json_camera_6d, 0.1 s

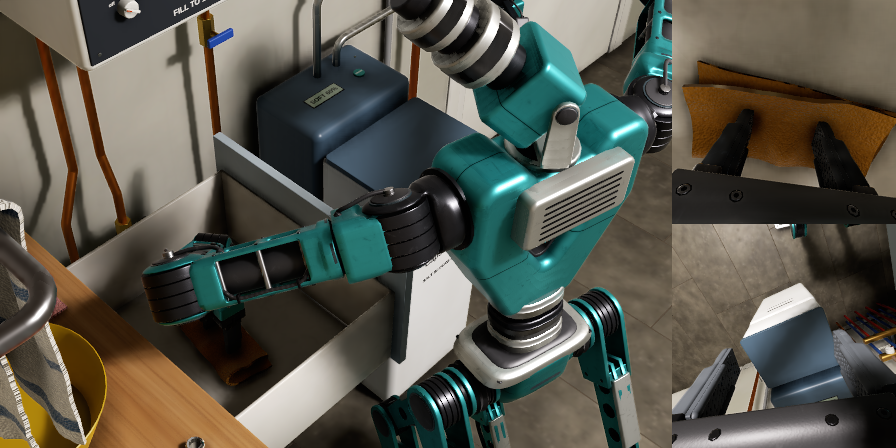R 258 -277 1723, -1 71 71, -84 38 -38, 94. L -203 194 1769, 0 71 71, 63 55 -55, 60. Camera 2041, 0 -71 -71
{"right": {"position": [0.258, -0.277, 1.723], "rotation": [0.538, 0.599, -0.593, -0.843, 0.378, -0.384], "gripper": 0.094}, "left": {"position": [-0.203, 0.194, 1.769], "rotation": [0.776, -0.445, 0.447, 0.631, 0.551, -0.546], "gripper": 0.060}}

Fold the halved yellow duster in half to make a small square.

{"right": {"position": [0.258, -0.277, 1.723], "rotation": [0.538, 0.599, -0.593, -0.843, 0.378, -0.383], "gripper": 0.094}, "left": {"position": [-0.203, 0.189, 1.764], "rotation": [0.776, -0.446, 0.447, 0.631, 0.551, -0.546], "gripper": 0.060}}
